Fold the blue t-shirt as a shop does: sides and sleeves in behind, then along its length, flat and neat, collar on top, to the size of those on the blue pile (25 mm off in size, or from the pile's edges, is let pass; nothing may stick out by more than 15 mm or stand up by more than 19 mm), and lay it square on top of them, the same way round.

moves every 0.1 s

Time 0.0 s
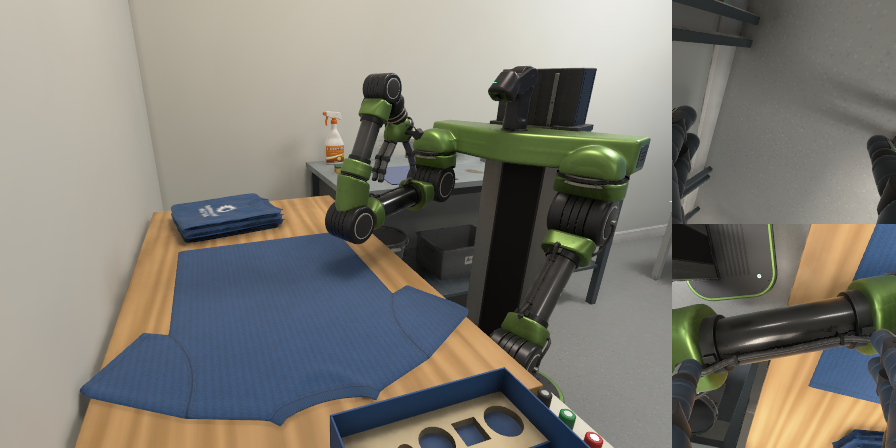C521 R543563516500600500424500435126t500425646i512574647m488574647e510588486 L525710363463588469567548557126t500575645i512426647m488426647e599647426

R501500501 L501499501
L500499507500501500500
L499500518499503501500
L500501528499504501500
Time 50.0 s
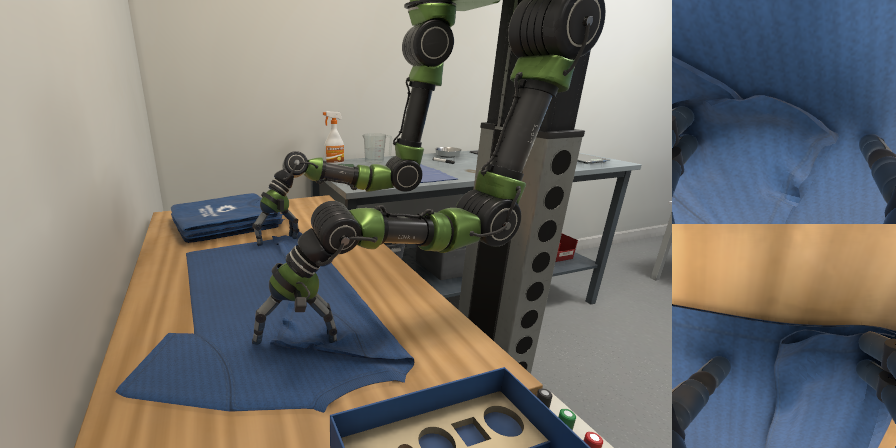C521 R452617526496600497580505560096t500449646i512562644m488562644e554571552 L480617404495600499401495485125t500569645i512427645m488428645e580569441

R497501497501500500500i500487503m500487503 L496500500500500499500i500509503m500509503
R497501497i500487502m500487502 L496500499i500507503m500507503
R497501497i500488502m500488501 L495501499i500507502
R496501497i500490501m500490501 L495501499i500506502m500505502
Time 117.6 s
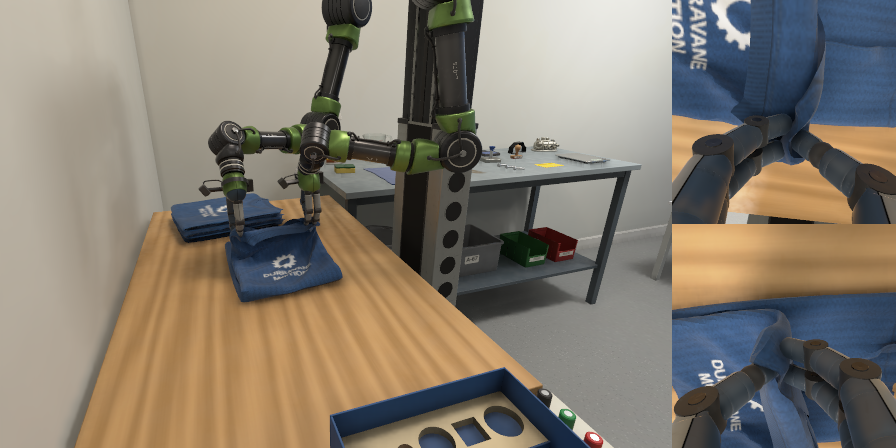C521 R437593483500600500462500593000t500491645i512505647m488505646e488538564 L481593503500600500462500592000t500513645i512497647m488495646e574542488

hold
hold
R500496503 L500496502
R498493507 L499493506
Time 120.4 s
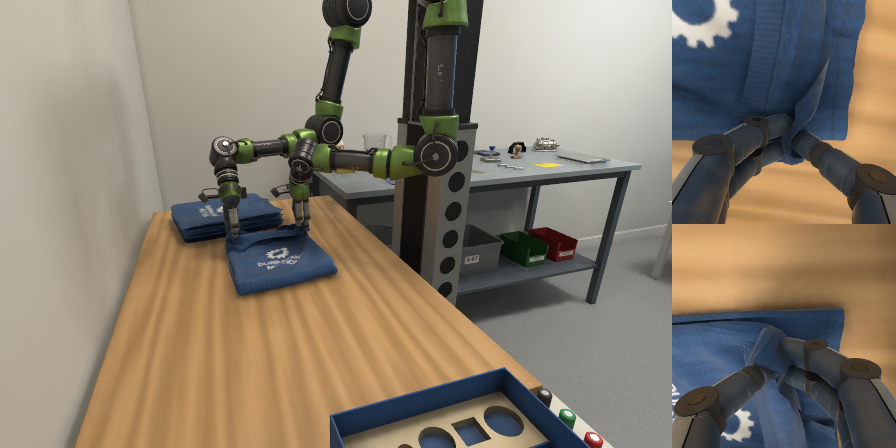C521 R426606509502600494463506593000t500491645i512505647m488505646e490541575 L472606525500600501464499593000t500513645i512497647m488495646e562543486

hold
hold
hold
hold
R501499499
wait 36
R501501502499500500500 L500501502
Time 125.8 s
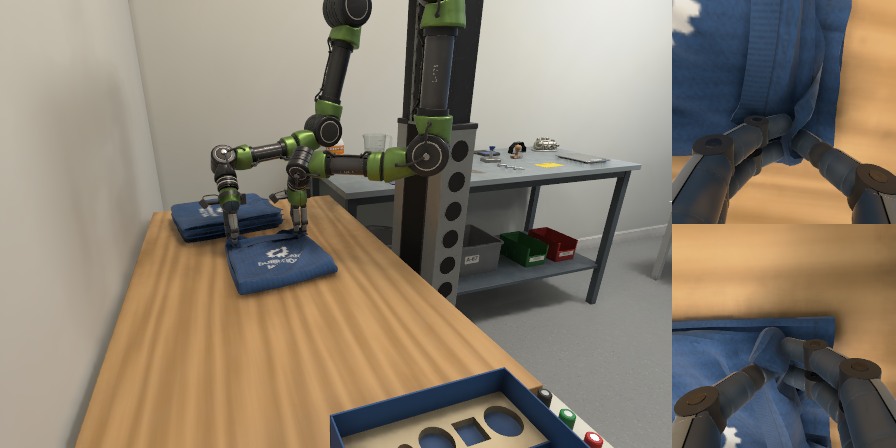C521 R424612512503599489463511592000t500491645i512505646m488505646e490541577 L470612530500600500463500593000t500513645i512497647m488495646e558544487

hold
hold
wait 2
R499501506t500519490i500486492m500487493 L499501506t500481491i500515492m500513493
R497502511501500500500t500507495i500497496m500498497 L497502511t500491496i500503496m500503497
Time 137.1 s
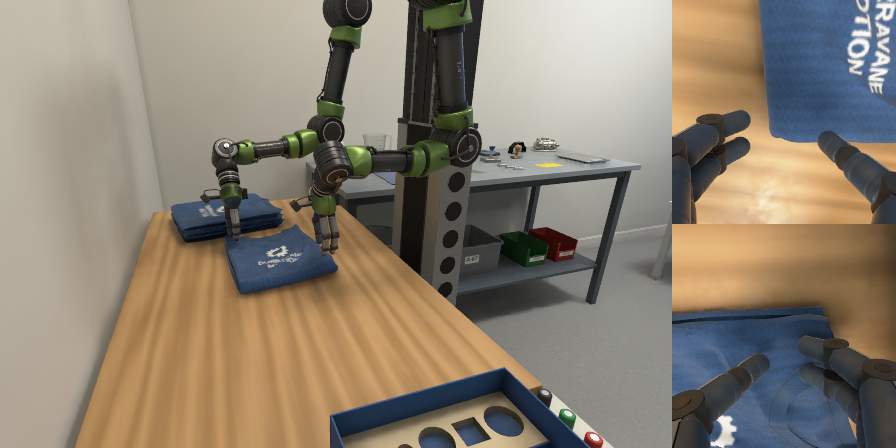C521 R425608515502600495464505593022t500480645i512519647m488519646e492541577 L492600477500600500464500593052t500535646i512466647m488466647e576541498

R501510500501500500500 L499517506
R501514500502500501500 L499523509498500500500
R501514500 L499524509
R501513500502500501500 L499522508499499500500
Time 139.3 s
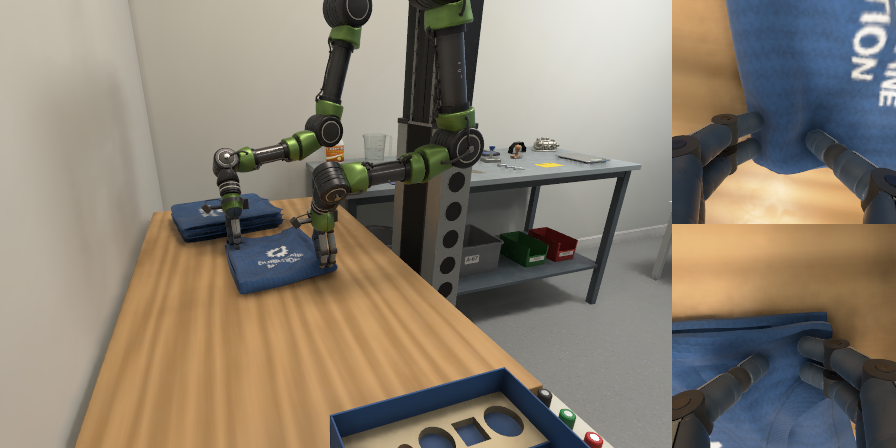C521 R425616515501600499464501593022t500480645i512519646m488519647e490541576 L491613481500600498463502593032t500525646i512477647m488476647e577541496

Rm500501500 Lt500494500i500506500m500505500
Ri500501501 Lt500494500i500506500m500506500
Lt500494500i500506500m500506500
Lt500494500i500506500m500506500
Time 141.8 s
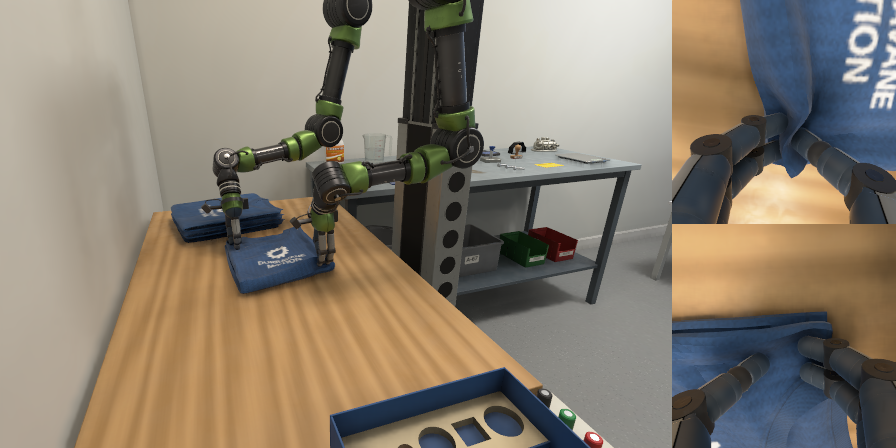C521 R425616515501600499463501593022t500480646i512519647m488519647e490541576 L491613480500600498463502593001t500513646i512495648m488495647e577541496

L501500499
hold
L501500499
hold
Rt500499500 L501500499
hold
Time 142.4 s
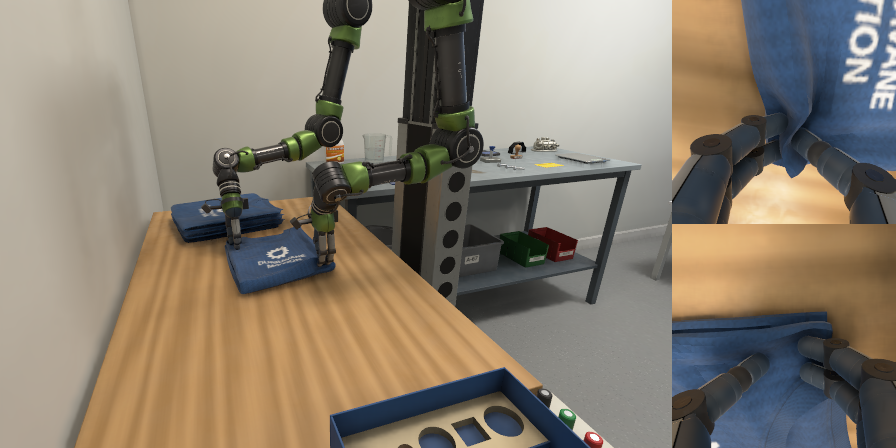C521 R425616515501600499463501593022t500480646i512519647m488519647e490541576 L492613480500600498463502593001t500513646i512495648m488495647e577541496

L501500499
hold
hold
Rm500501500
Rt500500499 L501500500
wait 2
Rm500500501
hold
Rt500500501 L501500500
Ri500502500
hold
Rm500501500
hold
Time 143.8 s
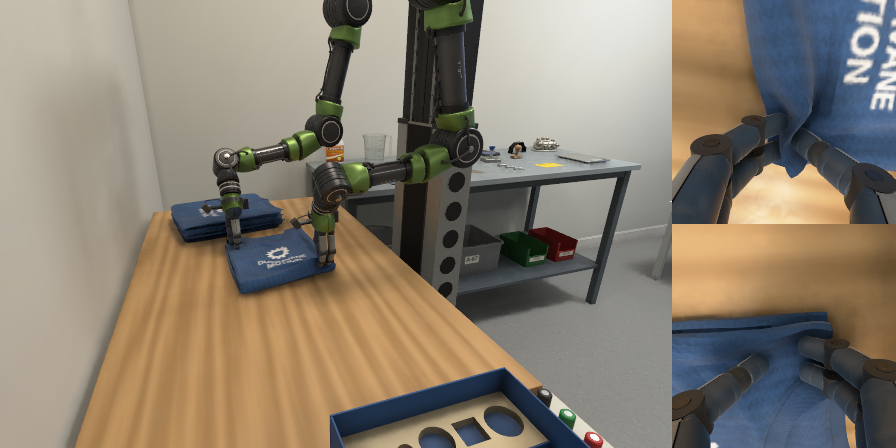C521 R425616515501600499463501593022t500480646i512519646m488519647e490541576 L492613480500600498463502593001t500513646i512495648m488495647e577541496

Ri500502501
hold
L501500500
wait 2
L501500499
Rt500499500 L502500497
L503500495
L504499493
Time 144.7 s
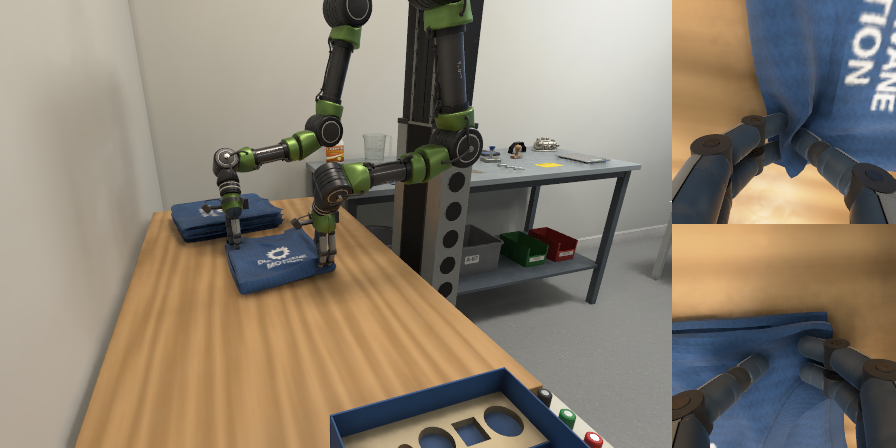C521 R425616515501600499463501593022t500480645i512519646m488519647e490541576 L492613479500600498463502593001t500513646i512495648m488495647e577541496

L505499491
Ri500501501m500501500 L505498490
L505498490
L505498490
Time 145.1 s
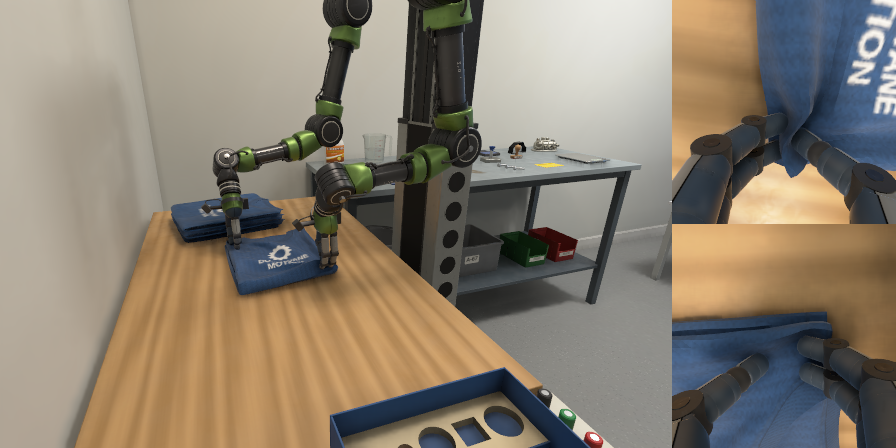C521 R425616515501600499463501593022t500479645i512519647m488519646e490541576 L493612476500600498463502593001t500513646i512495648m488495647e576541498

Ri500502501 L504499492
Rt500500501 L503499494
L502500496
Rm500502501 L502500498
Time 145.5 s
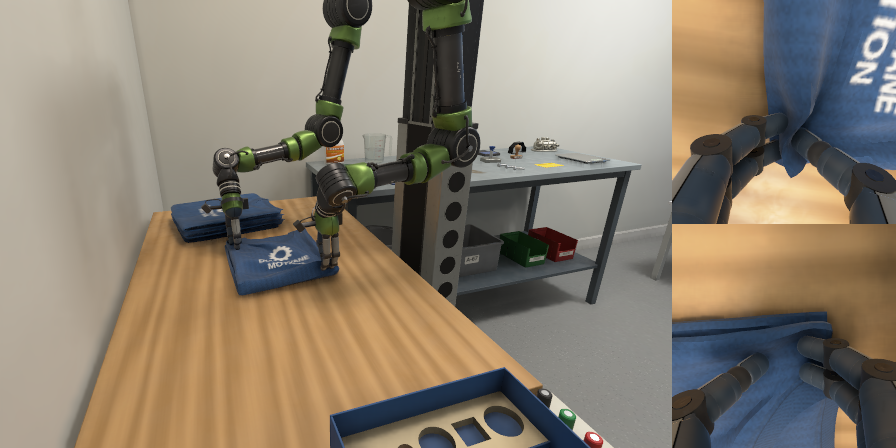C521 R425616515501600499463501593022t500480646i512519647m488519646e490541576 L494612474500600498463502593001t500513646i512495648m488495647e576541498

hold
Ri500502501
Rt500500499
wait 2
L503499495t500476488i500519490m500517492
L505499489t500485492i500509494m500507495
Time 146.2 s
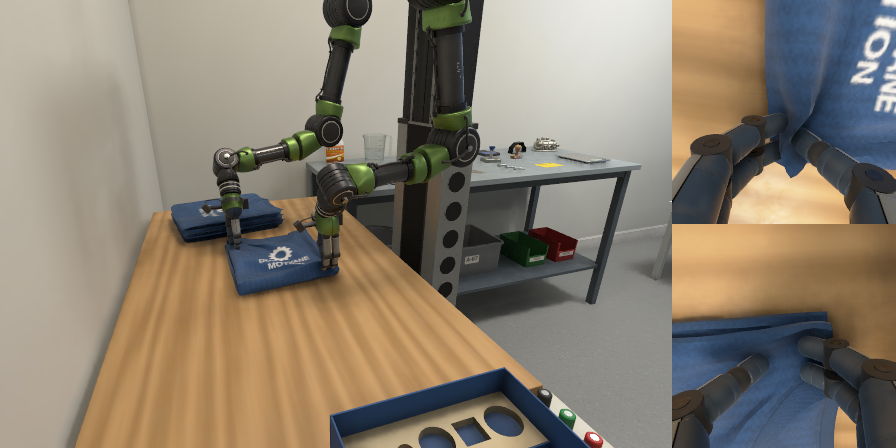C521 R425616515501600499463501593022t500480645i512519647m488519647e490541576 L494612473500600498463502593001t500513646i512495648m488495647e575541498

Rm500501500 L506500486t500500498i500493498m500492499
L505500486t500509500i500484499m500484500
L505501488t500511500i500483499m500483500
L504500489t500510500i500487500
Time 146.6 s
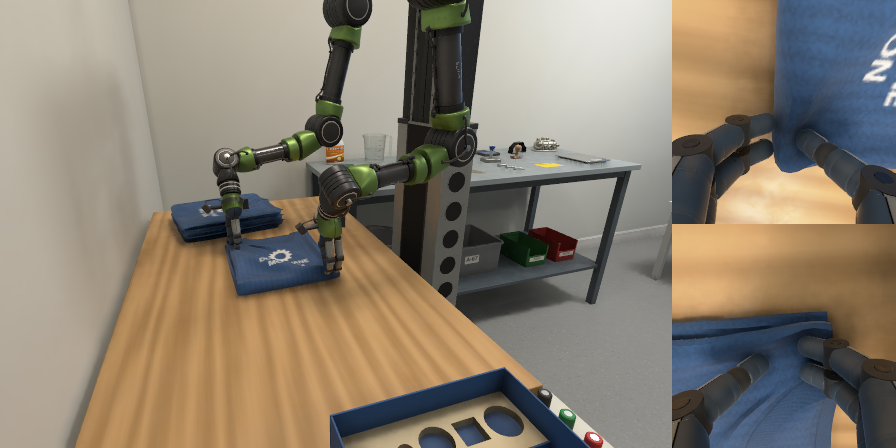C521 R425616515501600499463501593022t500480645i512519647m488519646e490541576 L496612469500600498463502593021t500520646i512482646m488482647e574541499

L504500490t500507500i500495500m500495500
L504500490
Rt500501501m500501501 L504500491t500501500i500501500m500501500
L504500490t500499500
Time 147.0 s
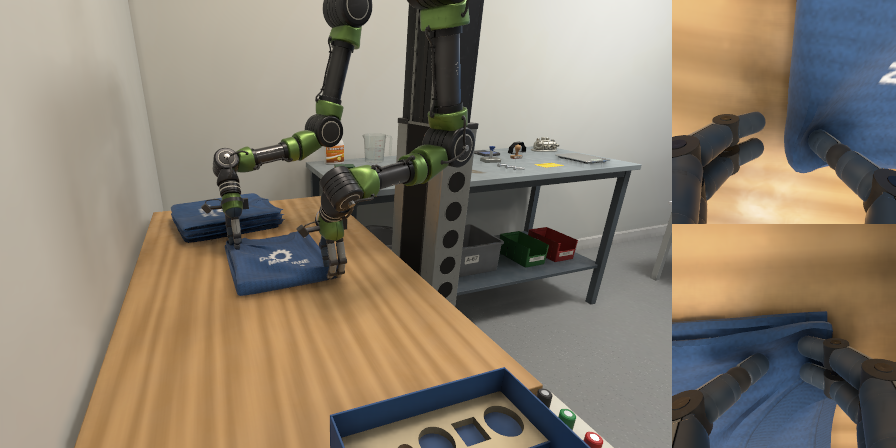C521 R425616515501600499463501593022t500480645i512519647m488519646e490541576 L497613466500600498463502593034t500528646i512477646m488477646e573541500

L504500490t500497499
L504501490t500496499
L504501490t500495499
L504501490t500495500
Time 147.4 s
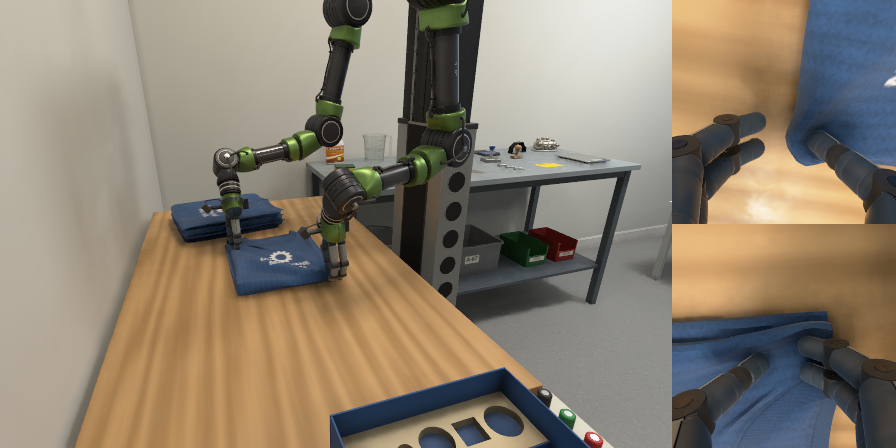C521 R425615515501600499463501593022t500480646i512519647m488519647e490541576 L498613463500600498463502593032t500527645i512478646m488478646e571541500

Rt500500499i500502500 L504500490t500495500
Rm500501500 L505500490t500495500
L504497491
L504493492t500495499
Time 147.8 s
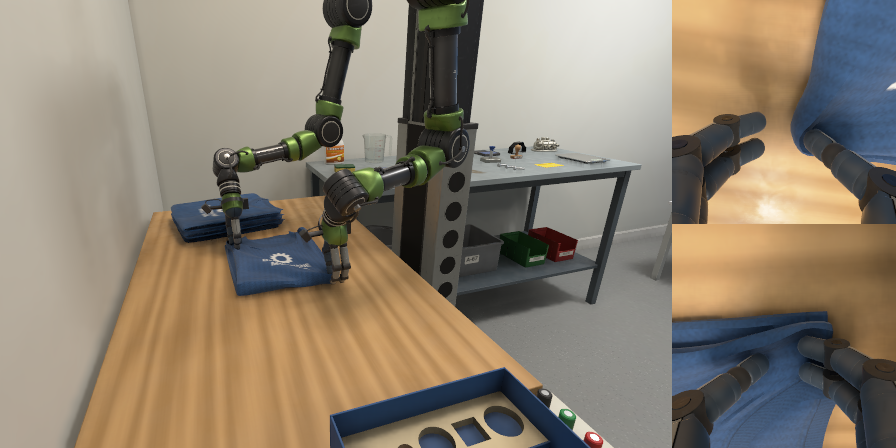C521 R425616515501600499463501593022t500480645i512519646m488519647e490541576 L499613460500600498463502593029t500524646i512478646m488478646e570542500

R501498501 L503490493
R501495501 L502487494
R500492501 L498484499500499499500
R500489500 L494480504500498500500
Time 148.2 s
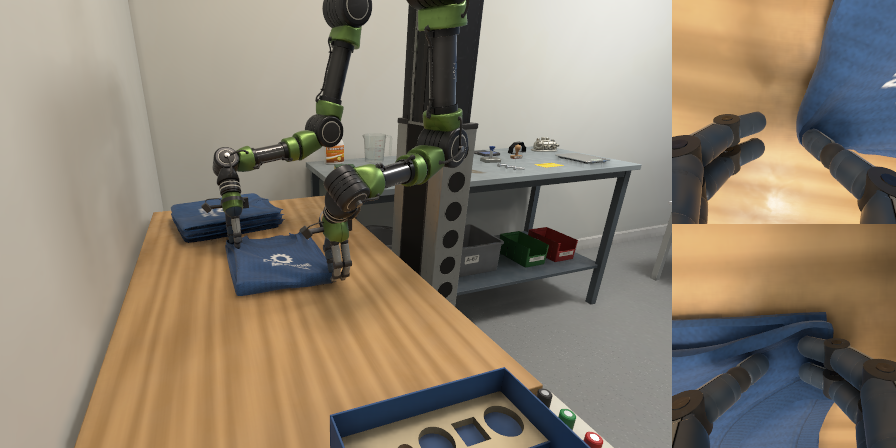C521 R425615515501600499463501593023t500480645i512519646m488519647e490541576 L500609458500600498463502593028t500523646i512478646m488478646e569542500

R501485500499499500500i500501501 L491478509501497500500
R502480499499498500500 L489477511501497501500
R503477499499497500500i500499500m500499500 L488477512501496501500
R503476499499496500500 L488477513501496501500t500499500
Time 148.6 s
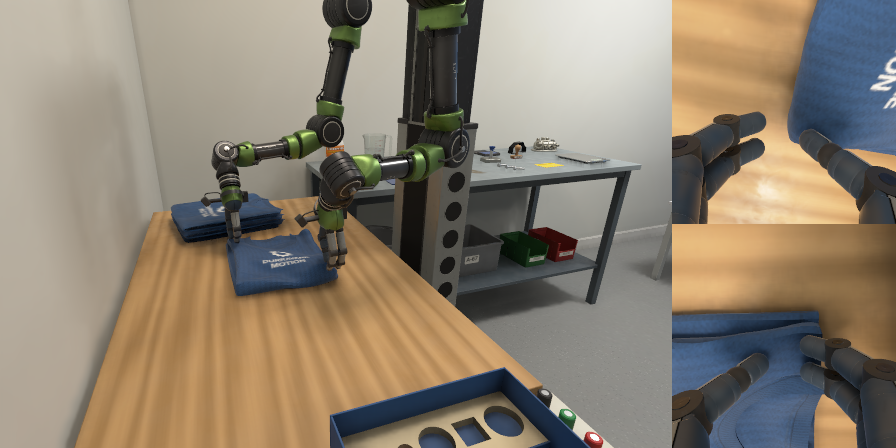C521 R425609515501600498462502592023t500480645i512520647m488519647e491541577 L496603460500600499460501592026t500520645i512478646m488478646e570542500

R503476498499496500500 L486479514501495500500t500501500
R503475498499496500500 L484482515501494500500t500503500
R503475498499496500500 L481484515501494500500
R504475498499496500500 L480485515501493501500
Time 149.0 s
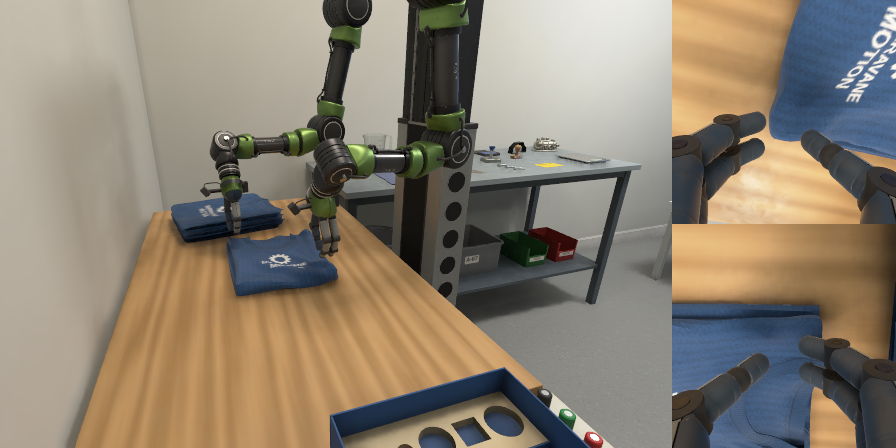C521 R426602514501600497458503591022t500480645i512520647m488519647e492541577 L491597465500600500455500589027t500522645i512478646m488478646e571542498

R504475498499496500500 L480486515500493501500
R504475498499495499500 L480486516500493501500
R503475498499495499500 L480486516500493500500
R503477498499496499500 L481486515500493500500
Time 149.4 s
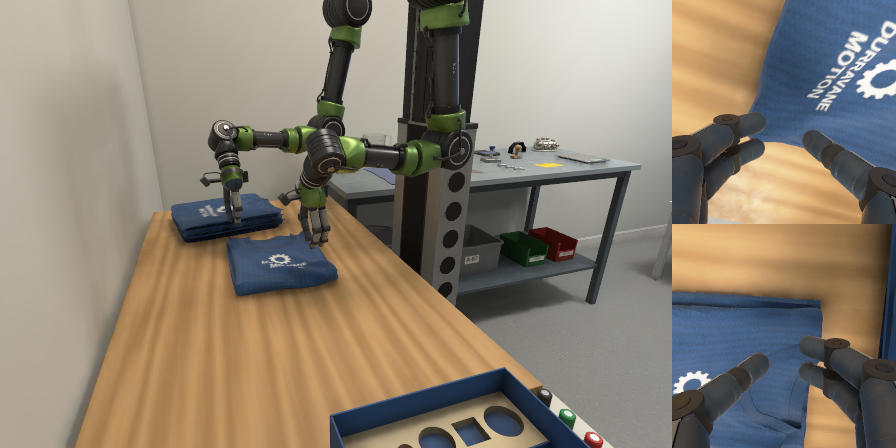C521 R427594513501600496454504589022t500480645i512520647m488519647e492541577 L485593469500600500448500585028t500523645i512478646m488478646e570542495

R502483499 L486490512
L492494507
hold
hold
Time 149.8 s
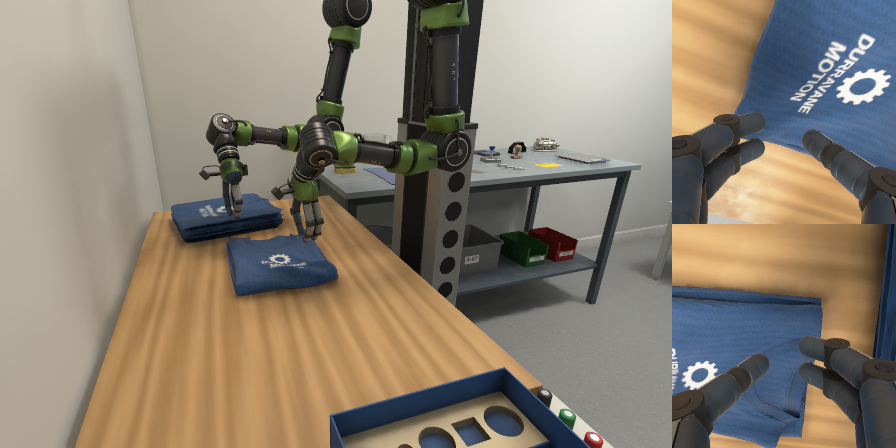C521 R427590513502600495452505588022t500480645i512520647m488519647e491541577 L481590472500600500445501583028t500523645i512478646m488478646e569542494

hold
L502499501499502501500
L502499502498504501500
L503499504496506500500
L502499504495508500500
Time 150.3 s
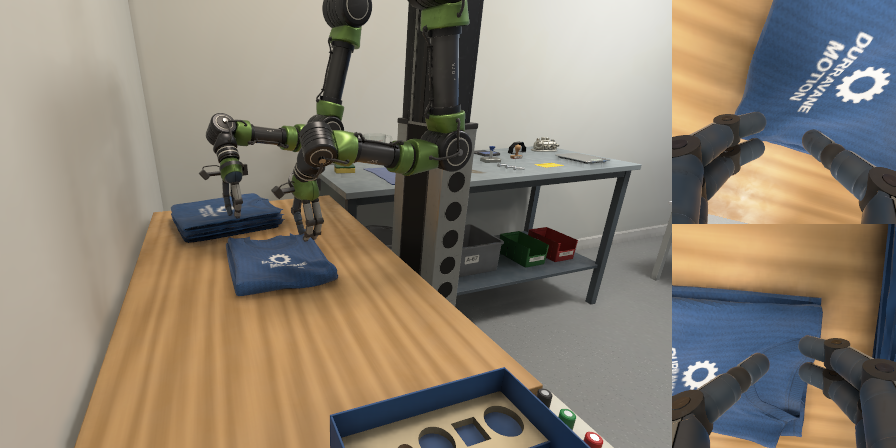C521 R427590513502600495452505588022t500480645i512520647m488519647e491541576 L481590472500600498447501585028t500523645i512478646m488478646e569542494

L503499504494509500500
L503499505494510500500
L503500505493511500500
L503501505493512500500
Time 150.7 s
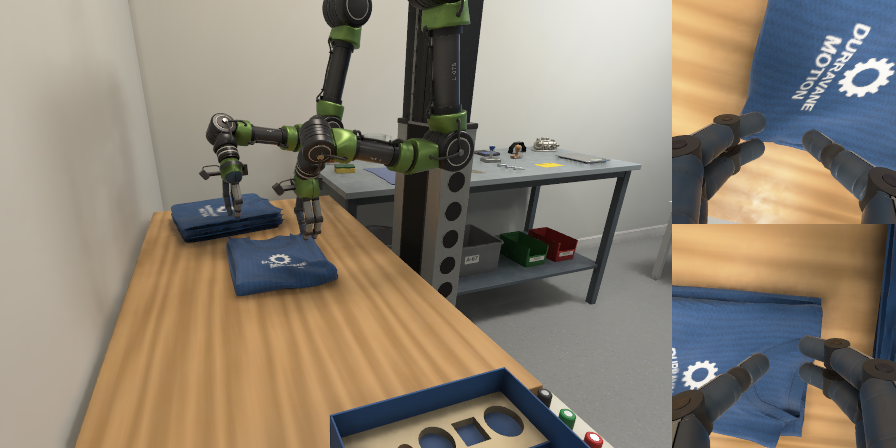C521 R427590513502600495452505588022t500480645i512520647m488519647e491541576 L482590473499600492455506589028t500523645i512478646m488478646e570542493

L503501506493512500500
L504501506493513500500
L504501506492514499500
L504501506492515499500
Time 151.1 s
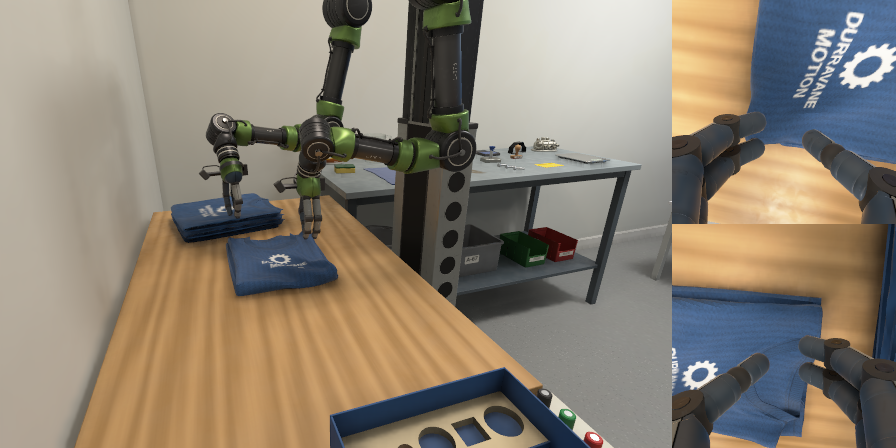C521 R427590513502600495452505588022t500480645i512520647m488519647e491541576 L483590475498599484469515594028t500523645i512478646m488478646e572542493

L504502506491516499500
L503502507491517500500
L504502507491517500500
L503501507491518500500
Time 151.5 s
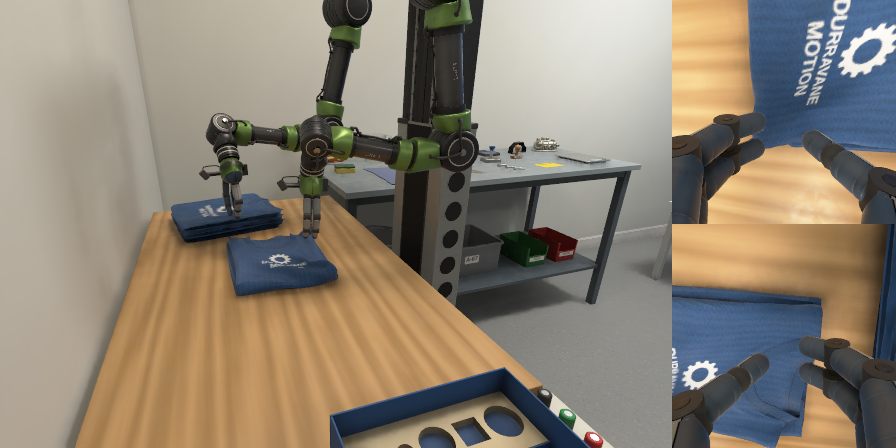C521 R427590513502600495452505588022t500480645i512520647m488519647e491541576 L483591477495597475485524596028t500523645i512478646m488478646e573542491

L503501507491518500500
L503501507491519500500
L503502507491520499500
L504502508491520499500
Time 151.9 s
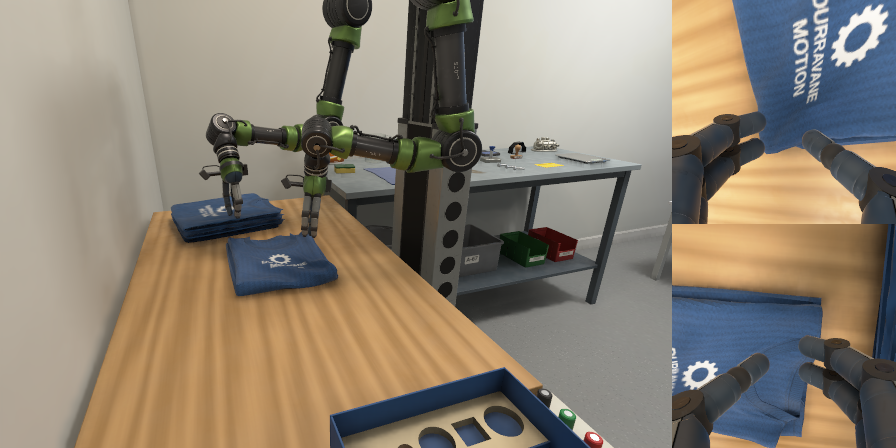C521 R427590513502600495452505588022t500480645i512520647m488519647e491541576 L484591478489594467505533594028t500523645i512478646m488478646e575542490

L503502509490521499500
L504502509490521499500
L503502509490522499500
L504502509490522499500
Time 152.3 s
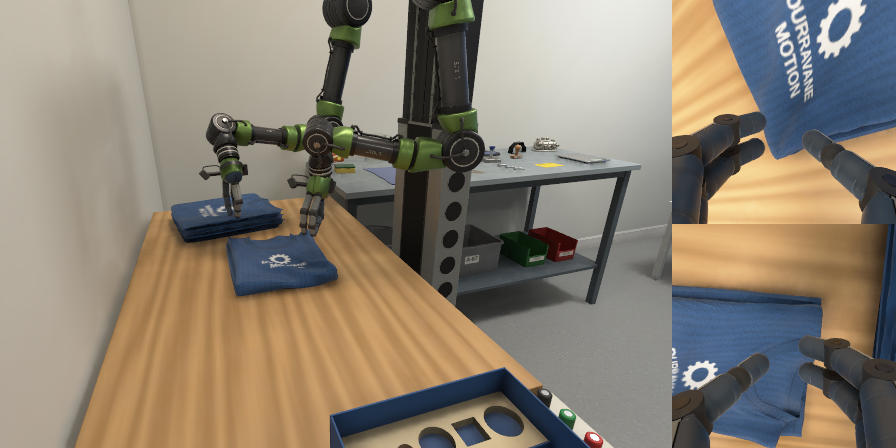C521 R427590513502600495452505588022t500480645i512520647m488519647e491541576 L485592480483591461523542588028t500523645i512478646m488478646e576541488

L503502509491523499500
L503502509491523499500
L503501509491523499500
L503502510490523499500
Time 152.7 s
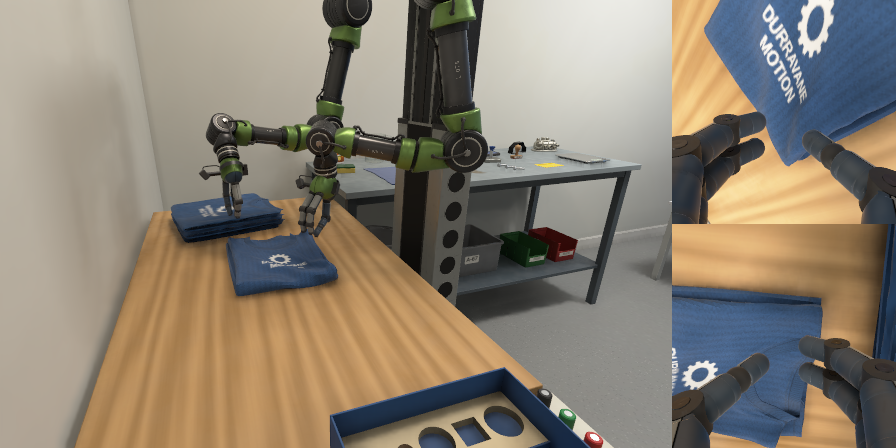C521 R427590513502600495452505588022t500480645i512520647m488519647e491541576 L485593483473586457546551573028t500523645i512478646m488478646e578541485

L504502511490524499500
L504502511490524499500
L504502511490524498500
L503502511490524498500
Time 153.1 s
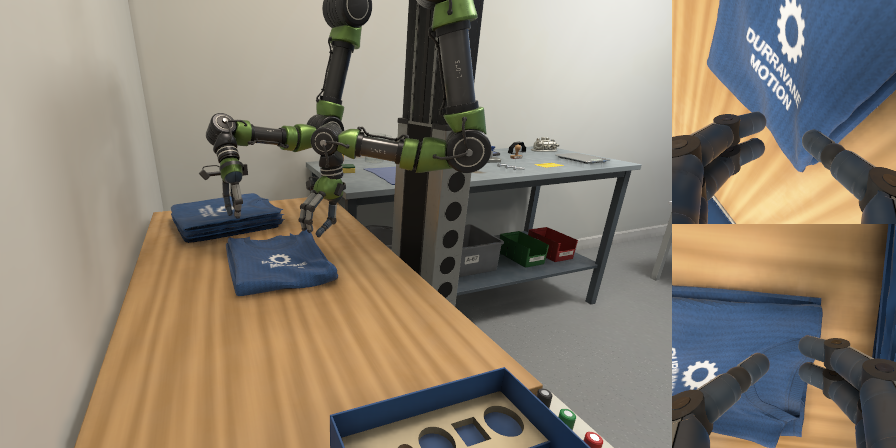C521 R427590513502600495452505588022t500480645i512520647m488519647e491541576 L486593486463582456563557553028t500523645i512478646m488478646e579540482

L503502511490524498500
L504502511490524498500
L505502511490524498500
L505503512490524498500
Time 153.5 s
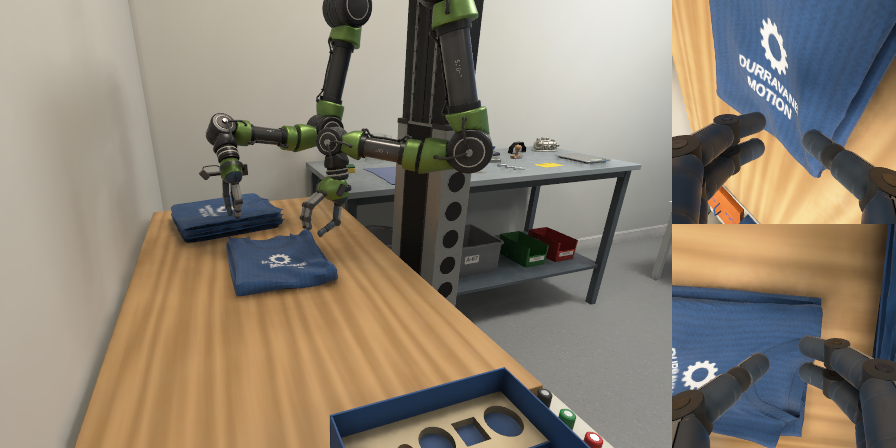C521 R427590513502600495452505588022t500480645i512520647m488519647e491541576 L486594490454578458575560529028t500523645i512478646m488478646e580540479

L505503512490524497500
L504503512490524497500
L505503511490524497500
L505503511490523497500
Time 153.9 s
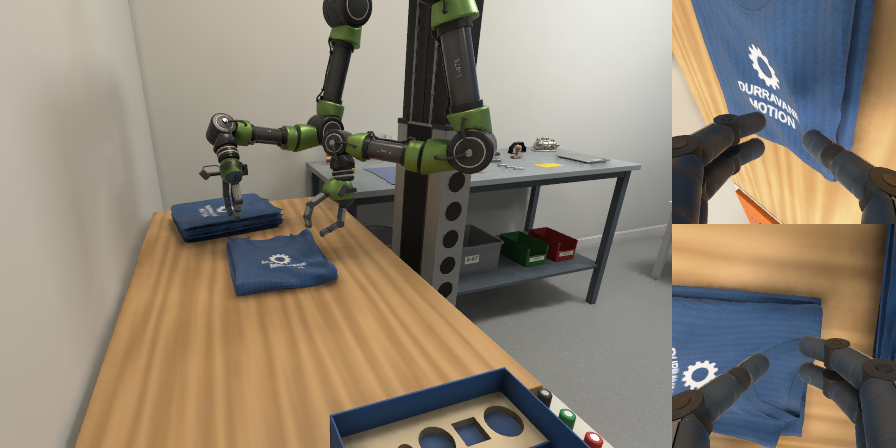C521 R427590513502600495452505588022t500480645i512520647m488519647e491541576 L487595493446576463581559502028t500523645i512478646m488478646e580539475

L506503510490523497500
L506503510490522497500
L506504510490522497500
L506504511490521497500
